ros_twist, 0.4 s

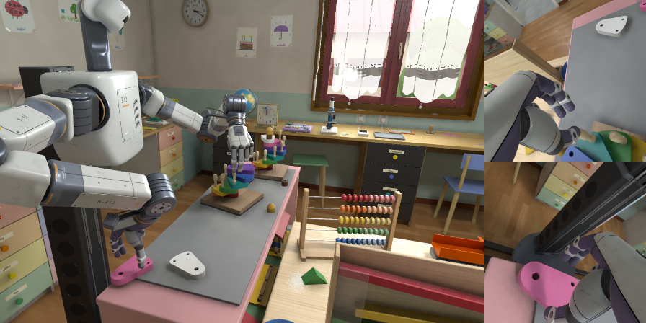R 217 -314 853, 0 0 -100, -84 54 0, 67, tips 15 6 124, 24 88 126, 7 88 126, -10 40 66, -21 39 59. L 462 18 981, 0 0 -100, -25 97 0, 20, tips 17 -30 124, 24 -65 125, 6 -65 125, -10 -41 66, -22 -39 60. Base. Camera 513 -939 1322, -3 95 -32, 100 3 1

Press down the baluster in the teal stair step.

right_twist: {linear: {x: 0.000, y: 0.000, z: 0.000}, angular: {x: 0.00, y: 0.00, z: 0.00}}
right_gripper: {position: 0.067}
right_thumb: {thumb_x: 0.000, thumb_y: 0.000, thumb_z: 0.000}
right_index: {index_x: 0.000, index_y: 0.000, index_z: 0.000}
right_middle: {middle_x: 0.000, middle_y: 0.000, middle_z: 0.000}
right_ring: {ring_x: 0.000, ring_y: 0.000, ring_z: 0.000}
right_little: {little_x: 0.000, little_y: 0.000, little_z: 0.000}
left_twist: {linear: {x: 0.002, y: 0.002, z: -0.008}, angular: {x: 0.00, y: 0.00, z: 0.00}}
left_gripper: {position: 0.031}
left_thumb: {thumb_x: -0.003, thumb_y: 0.003, thumb_z: 0.001}
left_index: {index_x: 0.000, index_y: 0.000, index_z: 0.000}
left_middle: {middle_x: 0.000, middle_y: 0.000, middle_z: 0.000}
left_ring: {ring_x: 0.000, ring_y: 0.000, ring_z: 0.000}
left_little: {little_x: 0.000, little_y: 0.000, little_z: 0.000}
cmd_vel: {linear: {x: 0.000, y: 0.000}, angular: {z: 0.000}}
